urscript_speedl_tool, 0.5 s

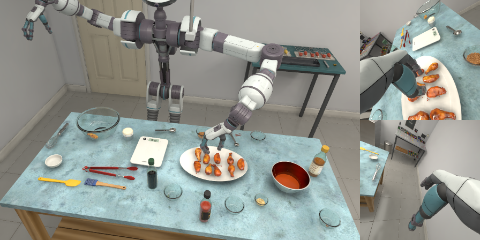R -861 611 1648, 0 100 -1, -54 -1 -84, 119, tips 21 -14 152, 30 130 154, 6 130 155. L 200 950 1005, 8 100 1, 99 -8 12, 41, tips 21 -27 153, 30 -88 155, 6 -89 154. Base. Camera 1060, 2 61 79, 100 -3 0

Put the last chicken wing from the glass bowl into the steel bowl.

speedl(in_tool([0.000, 0.000, 0.000, 0.00, 0.00, 0.00]), a=5) # right
rq_move(0) # right
set_thumb([0.000, 0.000, 0.000]) # right
set_index([0.000, 0.000, 0.000]) # right
set_middle([0.000, 0.000, 0.000]) # right
speedl(in_tool([0.089, -0.250, -0.033, 0.02, 0.01, -0.33]), a=5) # left
rq_move(168) # left
set_thumb([0.000, 0.000, 0.000]) # left
set_index([0.000, 0.000, 0.000]) # left
set_middle([0.000, 0.000, 0.000]) # left
set_base([0.000, 0.000, 0.000])
